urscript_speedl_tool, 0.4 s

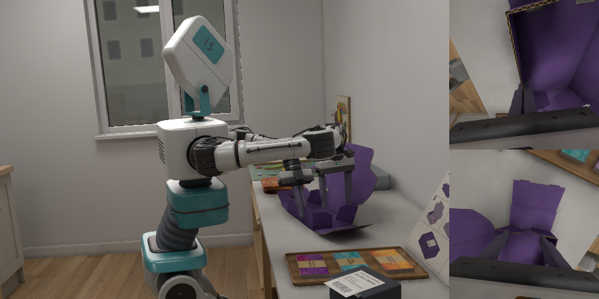R 368 470 1443, 2 100 0, -97 2 -24, 83. L 258 518 1491, 11 86 -49, 97 2 25, 3. Base. Camera 559, -1 17 99, 100 7 0

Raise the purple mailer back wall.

speedl(in_tool([-0.001, 0.029, 0.025, 0.02, -0.01, -0.01]), a=5) # right
rq_move(121) # right
speedl(in_tool([0.000, 0.000, 0.000, 0.00, 0.00, 0.00]), a=5) # left
rq_move(254) # left
set_base([0.000, 0.000, 0.000])
